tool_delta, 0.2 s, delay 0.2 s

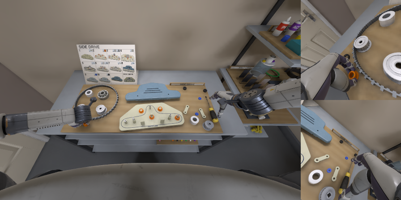R 360 514 326, 0 100 0, 0 0 100, 96, tips 15 -12 123, 21 106 124, 4 106 125, -13 107 122, -28 104 102. L -409 646 284, 0 100 1, 96 0 -27, 19, tips 15 -29 124, 24 -62 125, 7 -63 125, -10 -40 60, -21 -40 54. Base. Head 0 54. Camera 676, 0 81 58, 100 0 0

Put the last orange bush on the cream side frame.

L504512472500500509485t501490497i499505498m500505498r500499497l500499497 B500500500 E499500
